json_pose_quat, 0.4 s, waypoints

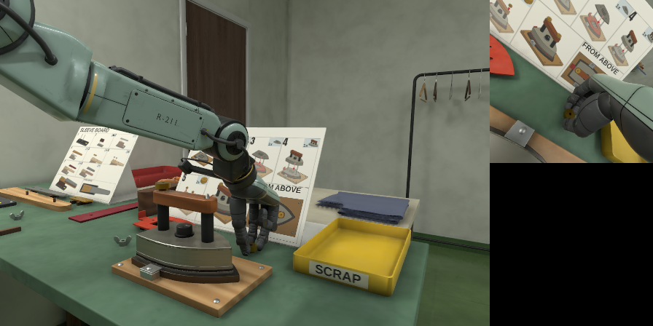R 745 -180 859, 0 0 -100, 99 -12 0, 18, tips 19 37 149, 31 74 150, 8 74 150, -14 52 67. Base. Camera 165 -450 1108, 89 44 -12, 44 -90 0
{"arm": {"position": [0.745, -0.180, 0.859], "rotation": [0.000, 0.750, 0.662, 0.000], "gripper": 0.018, "thumb": [0.019, 0.037, 0.149], "index": [0.031, 0.074, 0.150], "middle": [0.008, 0.074, 0.150], "ring": [-0.014, 0.052, 0.067]}, "base": [0.000, 0.000, 0.000]}

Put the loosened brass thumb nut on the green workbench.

{"arm": {"position": [0.744, -0.180, 0.859], "gripper": 0.021, "thumb": [0.019, 0.034, 0.148], "index": [0.031, 0.076, 0.150], "middle": [0.008, 0.076, 0.150]}, "base": [0.000, 0.000, 0.001]}
